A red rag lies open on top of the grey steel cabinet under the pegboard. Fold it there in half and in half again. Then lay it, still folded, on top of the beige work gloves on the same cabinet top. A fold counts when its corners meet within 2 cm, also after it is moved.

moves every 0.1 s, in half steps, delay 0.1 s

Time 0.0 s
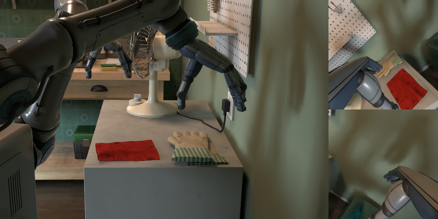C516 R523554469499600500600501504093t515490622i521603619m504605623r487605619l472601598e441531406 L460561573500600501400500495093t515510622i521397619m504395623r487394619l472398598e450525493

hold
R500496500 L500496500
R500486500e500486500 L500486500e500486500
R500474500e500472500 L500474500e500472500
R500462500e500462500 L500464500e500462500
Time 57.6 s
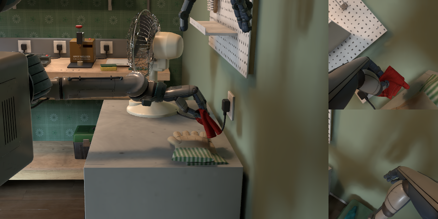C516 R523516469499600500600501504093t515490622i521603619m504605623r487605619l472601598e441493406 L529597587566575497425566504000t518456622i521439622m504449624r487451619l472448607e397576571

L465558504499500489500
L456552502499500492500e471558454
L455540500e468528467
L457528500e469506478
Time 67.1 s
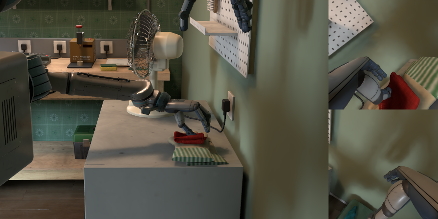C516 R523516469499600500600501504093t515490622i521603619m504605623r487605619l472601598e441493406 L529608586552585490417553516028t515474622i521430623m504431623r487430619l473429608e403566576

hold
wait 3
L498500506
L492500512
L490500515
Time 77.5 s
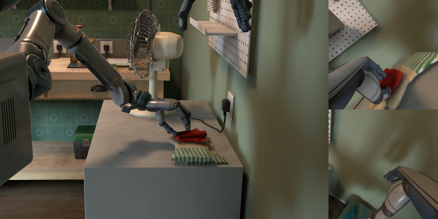C516 R523516469499600500600501504093t515490622i521603619m504605623r487605619l472601598e441493406 L514608593552585490417553516033t515475622i521428623m504428623r487428619l473426608e418522573

L504466498t500510501i500499500
L507456498501502498500
L513454498506510505500t500497499
L518462494512520513500t500494499
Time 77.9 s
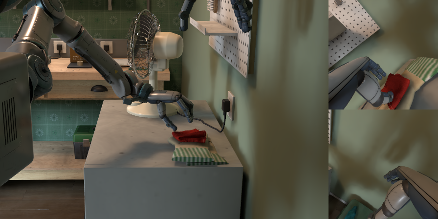C516 R523516469499600500600501504093t515490622i521603619m504605623r487605619l472601598e441493406 L515599592550586490416551519042t515484623i521427623m504427623r487426619l473425608e418516570

L521474491517526514500
L518484492517526514500
L514490493517526514500e546478484
L512492495518526513500t500499500e551478481
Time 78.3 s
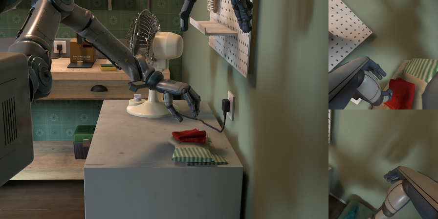C516 R523516469499600500600501504093t515490622i521603619m504605623r487605619l472601598e441493406 L519595591538592493417538541037t515479622i521427623m504427623r487426619l473425608e427511567

L512494492521526510500e551480478
L513496491521526510500e549484477
L515498492520528507500e549488477
L517500493519528506500e548492478
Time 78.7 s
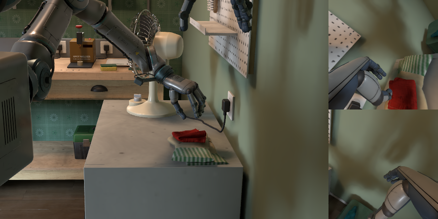C516 R523516469499600500600501504093t515490622i521603619m504605623r487605619l472601598e441493406 L522595589531595500426524562036t515478622i521427623m504427623r487426619l473425608e437507562

L517500493520528504500e544494480
L515502492520528501500e540496479
L515502492520528501500e538498480
L515504492518528500500e534500482
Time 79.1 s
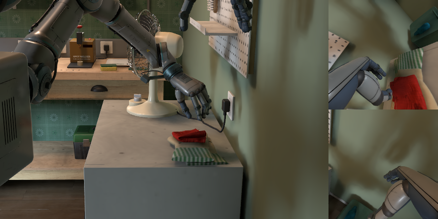C516 R523516469499600500600501504093t515490622i521603619m504605623r487605619l472601598e441493406 L525595588529595508440512579036t515478622i521427623m504427623r487426619l473425608e447507557

L514506493518530497500e533502483
L511508494517528496500e530504484
L511506494514524496500e527504484
L508506497510518498500e525504487
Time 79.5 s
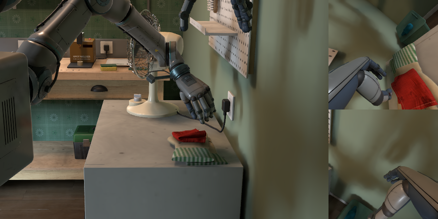C516 R523516469499600500600501504093t515490622i521603619m504605623r487605619l472601598e441493406 L528596586534593513459502591036t515478622i521427623m504427623r487426619l473425608e453507554

L504504498504510498500e515502492
L501502498
hold
hold
L497500497508498497500t500490500i500508500m500505500r500510500l500505500
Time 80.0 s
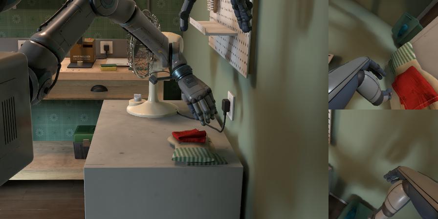C516 R523516469499600500600501504093t515490622i521603619m504605623r487605619l472601598e441493406 L529597586535593514463500593036t515478622i521427623m504427623r487426619l473425608e455508553

L492502493517498493500
L489504488522496490500t500495500i500509500m500505500r500504500l500505500
L488506487525496487500t500497500m500505500r500503500l500505500
L486512488526496485500t500498500m500505500l500505500
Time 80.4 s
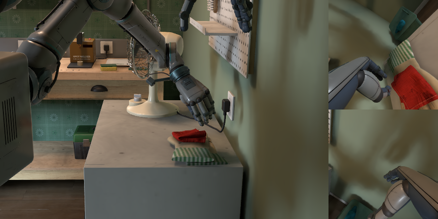C516 R523516469499600500600501504093t515490622i521603619m504605623r487605619l472601598e441493406 L527597585540588526460491591021t515470622i521436623m504432623r487434619l473430608e451501549

L487518491525494487500t500496499i500503500m500501500
L490524494519494490500t500500499i500501500m500501500
L494526498511498494500t499500500i500499500m500501500
L498528499504500498500t500501500i500499500m500502500
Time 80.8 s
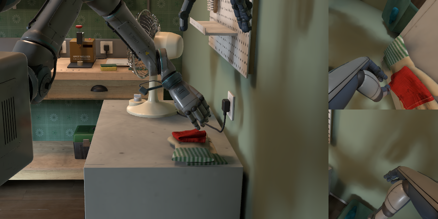C516 R523516469499600500600501504093t515490622i521603619m504605623r487605619l472601598e441493406 L525601584546579541456480588016t515468621i521438623m504435623r487437619l473435608e444499551

L500524500
L500520500
L500514500
L499508502
